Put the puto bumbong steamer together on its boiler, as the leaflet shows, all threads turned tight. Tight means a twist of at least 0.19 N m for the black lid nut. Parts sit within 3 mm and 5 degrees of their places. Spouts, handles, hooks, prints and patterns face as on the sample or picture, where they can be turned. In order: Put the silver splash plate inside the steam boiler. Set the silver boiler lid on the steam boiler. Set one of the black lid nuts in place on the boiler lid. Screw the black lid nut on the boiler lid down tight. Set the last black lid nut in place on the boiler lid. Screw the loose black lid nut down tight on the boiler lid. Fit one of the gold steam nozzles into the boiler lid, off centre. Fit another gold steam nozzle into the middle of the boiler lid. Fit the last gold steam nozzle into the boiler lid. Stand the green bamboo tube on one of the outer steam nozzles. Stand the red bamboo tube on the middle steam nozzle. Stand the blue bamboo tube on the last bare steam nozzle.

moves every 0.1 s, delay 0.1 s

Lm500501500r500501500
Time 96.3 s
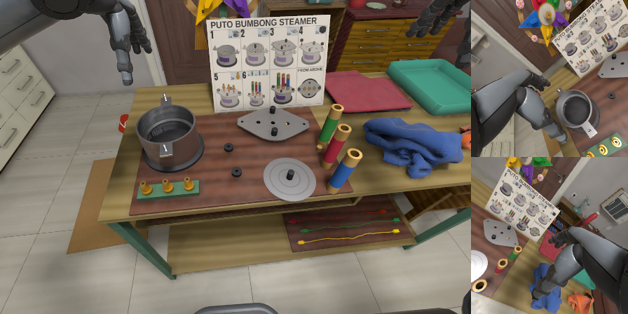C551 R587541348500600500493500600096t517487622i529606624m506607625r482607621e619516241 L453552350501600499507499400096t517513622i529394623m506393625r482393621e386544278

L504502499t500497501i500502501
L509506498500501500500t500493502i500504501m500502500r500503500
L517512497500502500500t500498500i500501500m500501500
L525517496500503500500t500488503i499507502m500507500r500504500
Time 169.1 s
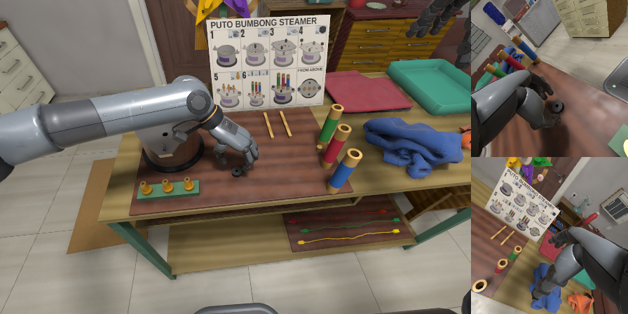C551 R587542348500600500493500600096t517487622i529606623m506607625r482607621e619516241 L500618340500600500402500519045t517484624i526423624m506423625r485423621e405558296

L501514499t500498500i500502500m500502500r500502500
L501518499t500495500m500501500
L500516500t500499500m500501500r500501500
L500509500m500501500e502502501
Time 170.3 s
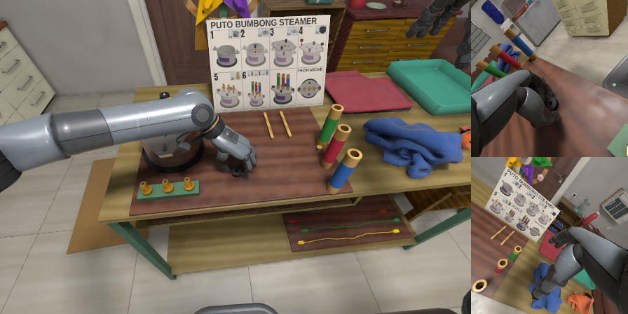C551 R587542348500600500493500600096t517487622i529606623m506607625r482607621e619516241 L500625340500600500402500519028t517476624i526430624m506432625r485431621e406561296

Lt500496500i500504500m500505500r500505500
Lt500496500i500504500m500505500r500505500
Lt500501500i500501500m500501500r500505500
Lt501493498i500502499m500501499
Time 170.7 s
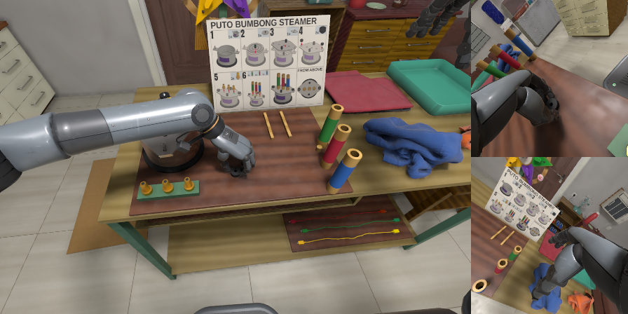C551 R587542348500600500493500600096t517487622i529606623m506607625r482607621e619516241 L500625340500600500402500519023t517474624i525433625m506436625r486438621e406561296

Lt501486496i500505498m500503498
Lt502481495i499508498m500505498
Li499509498m500506498
Li499510498
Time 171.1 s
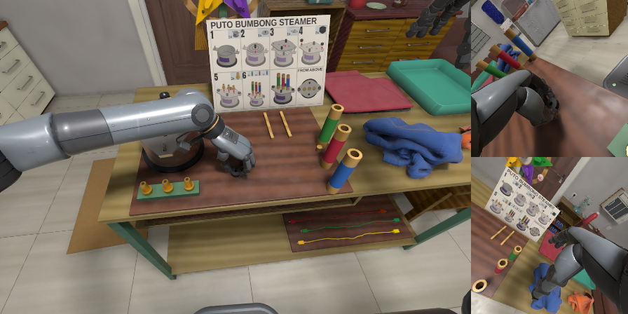C551 R587542348500600500493500600096t517487622i529606623m506607625r482607621e619516240 L500625340500600500402500519020t517471623i525432624m506435625r486439621e406561296

Li499511497m500507497
hold
hold
hold
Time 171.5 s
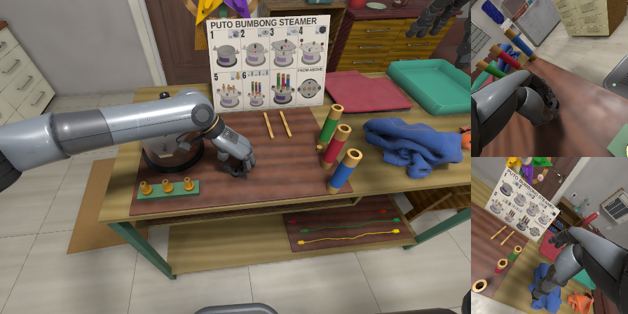C551 R587542348500600500493500600096t517487622i529606623m506607625r482607621e619516240 L500625340500600500402500519020t517471623i525433624m506436624r486439621e406561296

L500493500
L499485500
L496473500
L491464499
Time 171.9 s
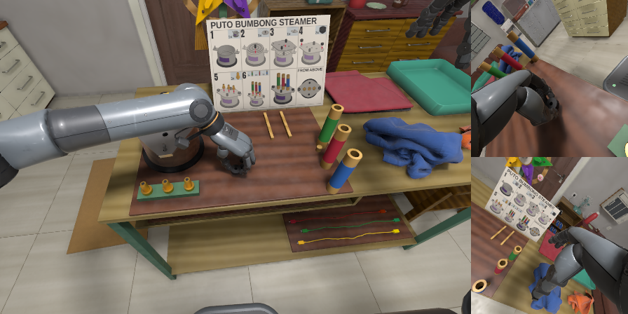C551 R587542348499600500493500600096t517487622i529606623m506607625r482607621e619516240 L499619340500600501402500519020t517471623i525433624m506436624r486439621e405558296

L483460498
L474461499e483478489
L465465499
L459470499
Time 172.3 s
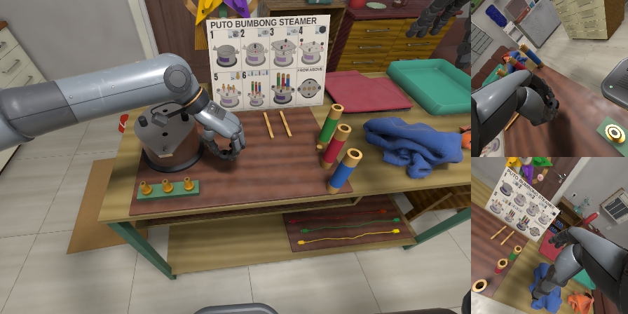C551 R587541348499600500493500600096t517487622i529606623m506607625r482607621e619516241 L489602340500600501402500519020t517471623i525433624m506436624r486439621e397550291

L457474498
L456476498499501501500
L455476498
L456477499e484487478
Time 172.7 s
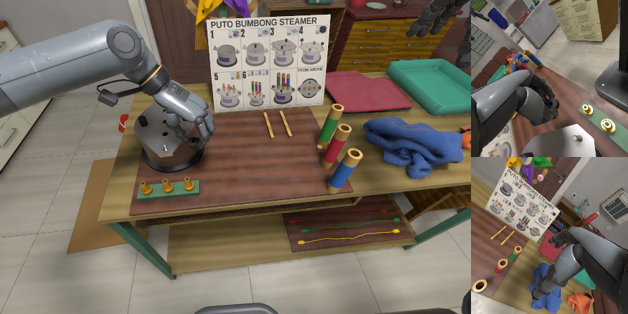C551 R587541348499600500493500600096t517487622i529606623m506607625r482607621e619516241 L470591339500600501402500519020t517471623i525433624m506436624r486439621e388545281

L460482499e487487480
L467490499
L480502499
L492510500
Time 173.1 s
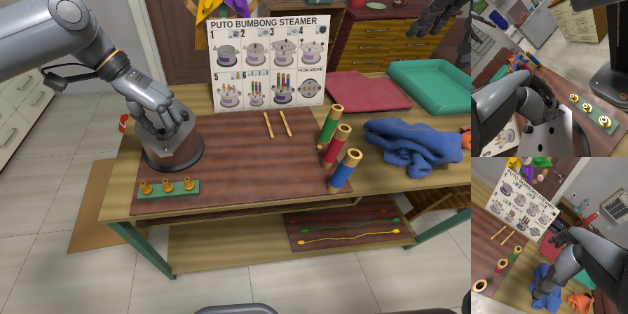C551 R587541348499600500493500600096t517487622i529606623m506607625r482607621e619516241 L456587338500600501402500519020t517471623i525433624m506436624r486439621e384541274

L499509501
hold
hold
L500500499
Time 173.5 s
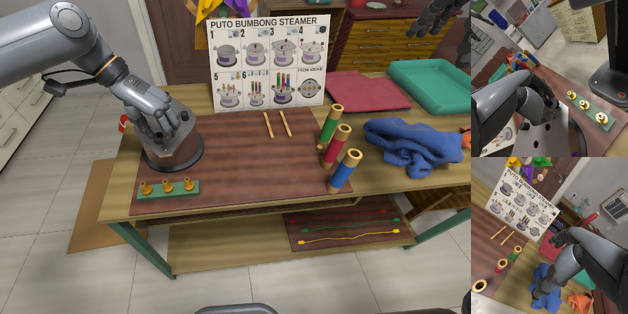C551 R587541348500600500493500600096t517487622i529606623m506607625r482607621e619516241 L456589338500600500402500519020t517471623i525433624m506436624r486439621e383542273

hold
hold
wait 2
L501501501499500499500
L501503502498500499500
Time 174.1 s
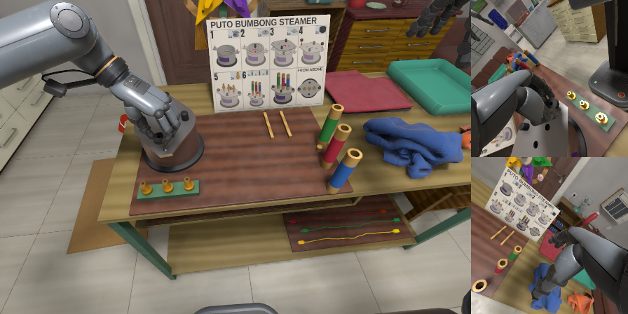C551 R587541348500600500493500600096t517487622i529606623m506607625r482607621e619516241 L456589338500600500402500519020t517471623i525433624m506436624r486439621e384542274

L502504502498500499500
L502504502
L501504501499500499500
L500505500
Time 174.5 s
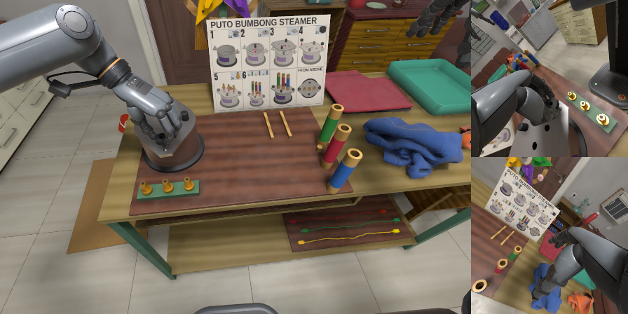C551 R587541348500600500493500600096t517487622i529606623m506607625r482607621e619516240 L457591339501600498402502519020t517471623i525433624m506436624r486439621e384544275

L500506500
L500505500
L500503500
hold
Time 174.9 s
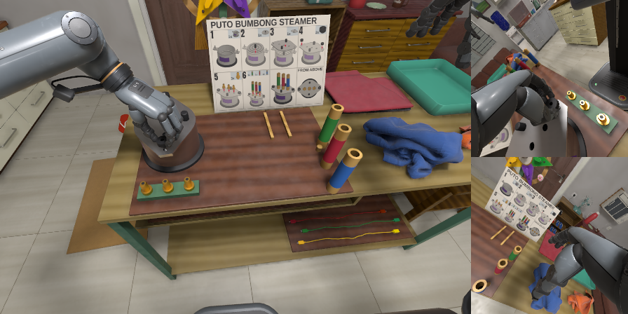C551 R587541348500600500493500600096t517487622i529606623m506607625r482607621e619516241 L457593339502600497402502519020t517471623i525433624m506436624r486439621e384545275

hold
hold
L500502500
L500505500
L500507500
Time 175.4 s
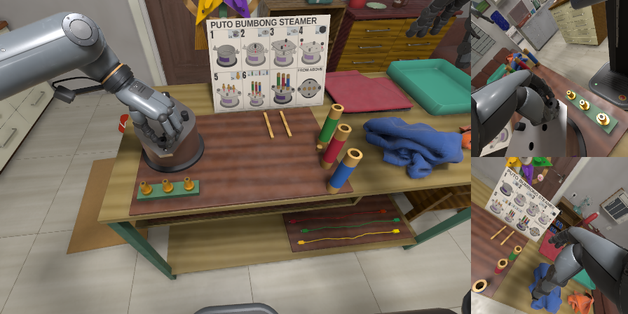C551 R587541348500600500493500600096t517487622i529606623m506607625r482607621e619516241 L457594339502600497402502519020t517471623i525433624m506436624r486439621e384545275

L500506500
hold
L500501500t501485495m500506498
hold
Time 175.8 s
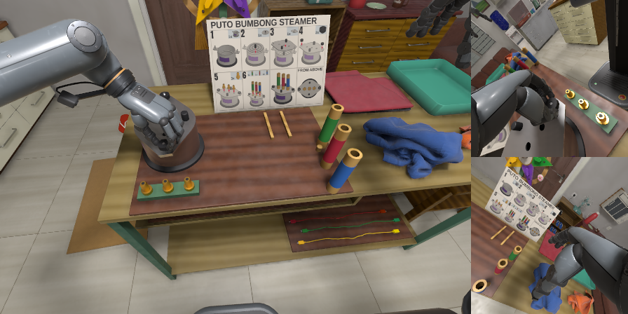C551 R587541348500600500493500600096t517487622i529606623m506607625r482607621e619516241 L457596339502600497402502519020t517471623i525433624m506436624r486439621e384546275

hold
Lt500492498i500505499m500503499
Lt500500501i500500501m500500501
Lt500501500i500499500m500499500r500499500
Lt500501500i500498500m500498500r500498500
Lt500501499i500498499m500498499r500497500
Lt500502500i500497500m500497500r500496500
Lt500507500i501494500m500493500r499489500
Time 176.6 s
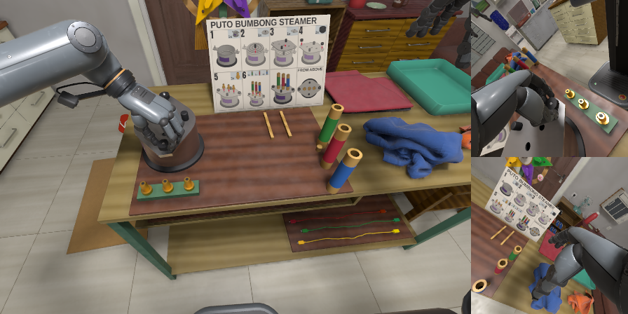C551 R587541348500600500493500600096t517487622i529606623m506607625r482607621e619516241 L457596339502600497402502519025t516474623i526430624m506433624r486437621e384546275

Lr499490500
Li500498500m500495500
Lr500497500
hold
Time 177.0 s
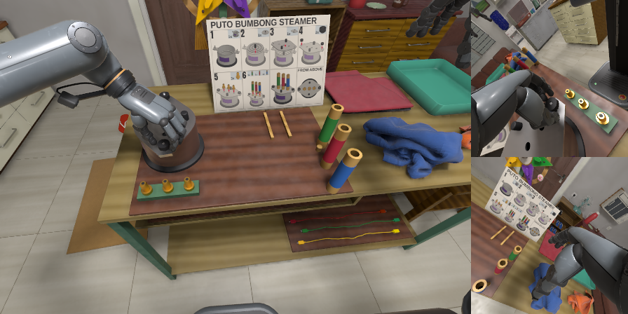C551 R587541348500600500493500600096t517487622i529606623m506607625r482607621e619516241 L457596339502600497402502519038t516480623i526426624m506426624r485426621e384546275

hold
L500497494502500501500
L501496490503500502500
L505497496
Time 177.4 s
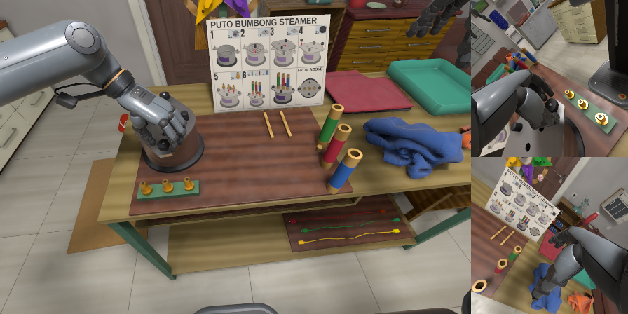C551 R587541348500600500493500600096t517487622i529606623m506607625r482607621e619516240 L457595337500600500402500519038t516480623i526426624m506426624r485426621e383545273

L510499505
L510500510
L508500510
L508500507
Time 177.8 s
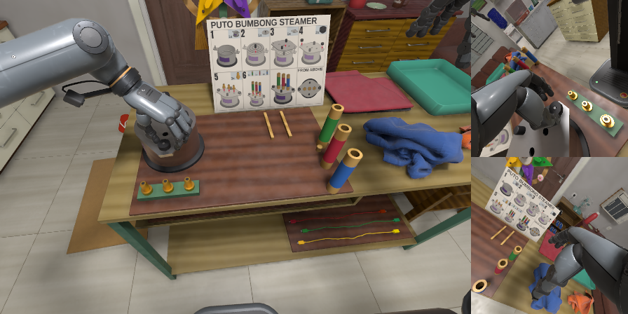C551 R587541348500600500493500600096t517487622i529606623m506607625r482607621e619516240 L460595340500600500402500519040t516483623i526426624m506426624r485426621e386546277

L510500505t501497500e505497506
L511500502e504498505
L513500498t501495500
L512500493
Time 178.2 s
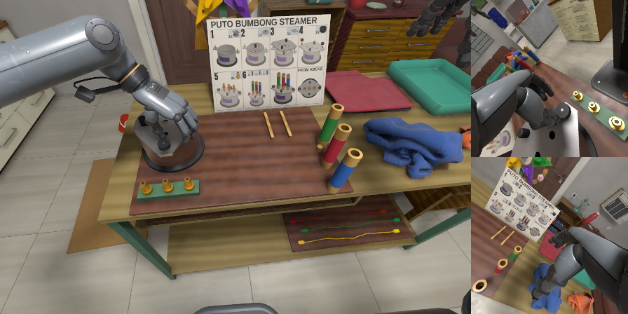C551 R587541348500600500493500600096t517487622i529606623m506607625r482607621e619516240 L465595341500600500402500519041t515484624i526426624m506426624r485426621e388546280

L509501488t502494500
L504501484t504495500
L498501483500499500500
L491501485t507501501
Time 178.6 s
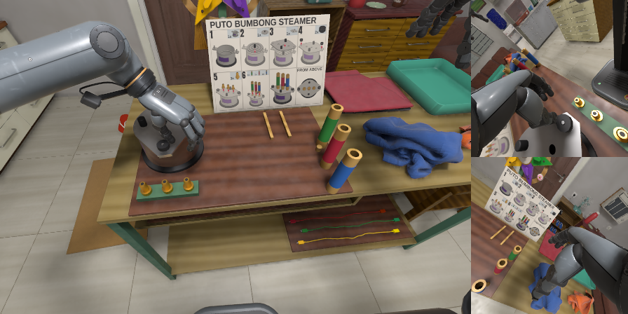C551 R587542348499600500493500600096t517487622i529606623m506607625r482607621e618516240 L467595336500600500402500520031t515474623i526426624m506426624r485426621e386545278

L485501489t506505501
R498499500 L484501495t503507501
L484502502t501510501
L487502507t498511501
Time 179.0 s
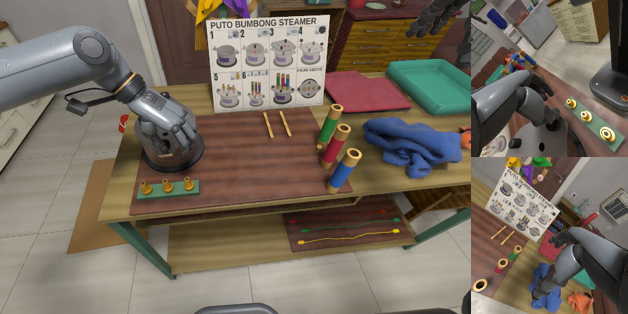C550 R587541348499600500493499600096t517487622i529606623m506607625r482607621e619516241 L462595334500600500402500519033t522475623i526426624m506426624r485426621e383544274

L491501510t496510501
L495501511t495507501
L498501512t495504500
L501500511t495501500
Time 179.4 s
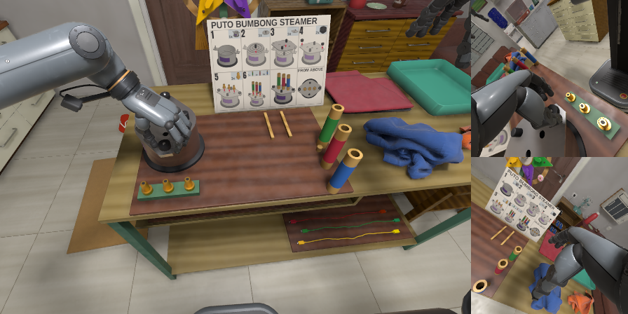C551 R587541348500600500493500600096t517487622i529606623m506607625r482607621e619516241 L460595338500600500402500519043t518485624i526426624m506426624r485426621e384545275

R501500500 L505500509t498498500
L507500507t500496500
L509500505t501495499
L511500502t501495499e505499507
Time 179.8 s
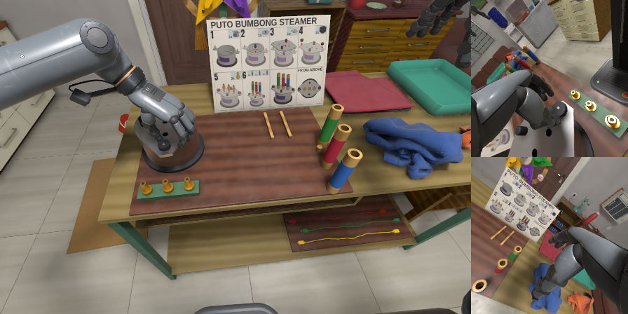C551 R588541348500600500493500600096t517487622i529606623m506607625r482607621e619516241 L462595341500600500402500519041t516484624i526426624m506426624r485426621e387546279

L512500498t501495499e503498504
L512500492t502494500e501497501
R500500499 L509500488
L504500484t504495500
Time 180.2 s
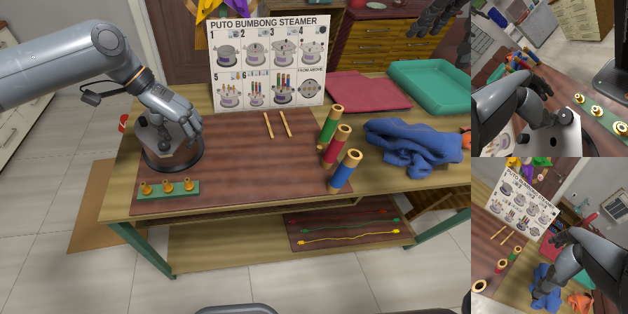C551 R587541348500600500493500600096t517487622i529606623m506607625r482607621e619516240 L467595339500600500402500519037t513479623i526426624m506426624r485426621e387545279

L498500483t506498500
L491500484t507501501
L486500489t505505501
R498500500 L484501496t503507501
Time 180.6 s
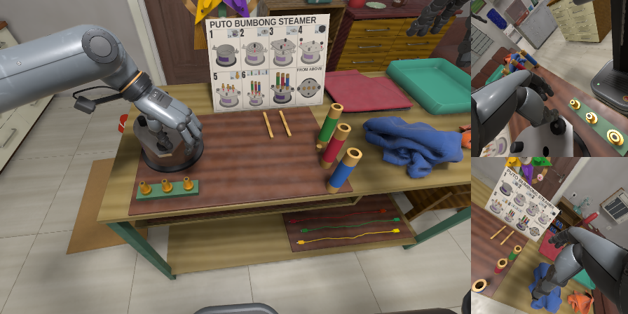C550 R587541348499600500493499600096t517487622i529606623m506607625r482607621e619516241 L465594334500600500402500519029t519472622i526426624m506426624r485426621e384544276

L485502501t501510501
L487503507t498512502
R500500501 L490502510t496511501
L494501511t494508501
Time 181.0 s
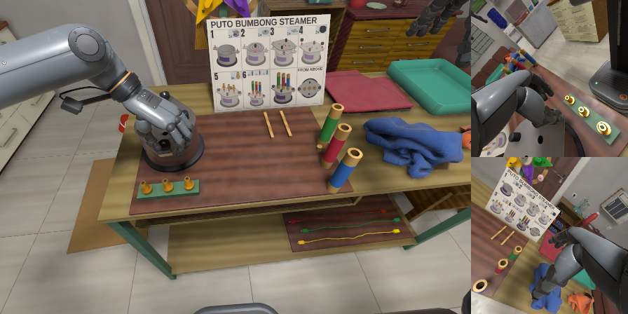C550 R587541348500600500493500600096t517487622i529606623m506607625r482607621e619516241 L460595336500600500402500519040t522482624i526426624m506426624r485426621e383544274

L498501511t494504500
L502500510t497499500
L505500509t499496499
L507500507
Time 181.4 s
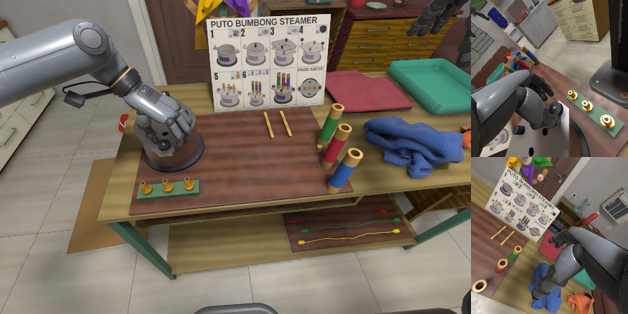C551 R587541348500600500493500600096t517487622i529606623m506607625r482607621e619516241 L460595340500600500402500519042t516484624i526426624m506426624r485426621e385545277

L509500505t501495499
L511500502t501496500
L513500498t501495500
L512500492t502494500
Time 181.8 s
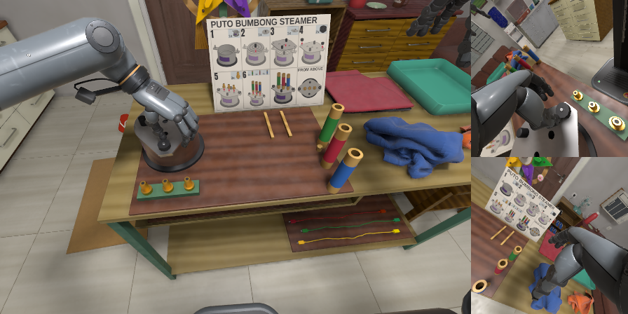C551 R587541348500600500493500600096t517487622i529606623m506607625r482607621e619516241 L465595341500600500402500519041t515484623i526426624m506426624r485426621e388546280

L509500488
L504501485t504495500e495496493
L498501483t506497500e493494490
L491501484t507501501
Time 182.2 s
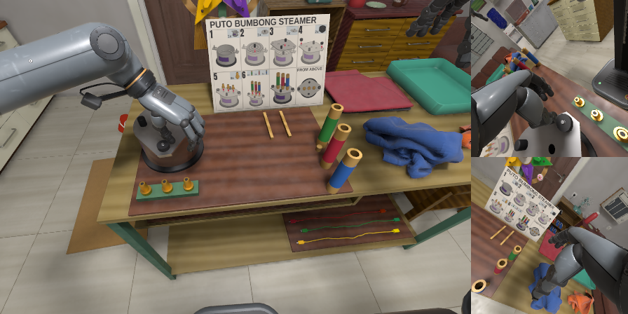C551 R587542348499600500493500600096t517487622i529606623m506607625r482607621e619516240 L467596336500600500402500519031t515473622i526426624m506426624r485426621e386545278

R498499499 L486501489t505505501
L484501496t503507501
L484502501t501510502
R500500501 L487502507t498512502
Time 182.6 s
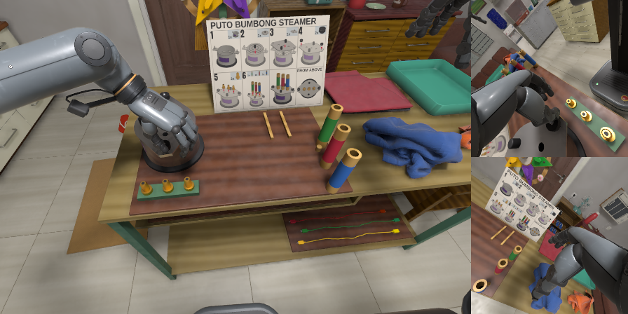C550 R587541348499600500493499600096t517487622i529606623m506607625r482607621e619516241 L462596334500600500402500519032t523474623i526426624m506426624r485426621e383544274

L491501510t495511501
L495501511t494508500
L498501511t494504500
Lt496500500
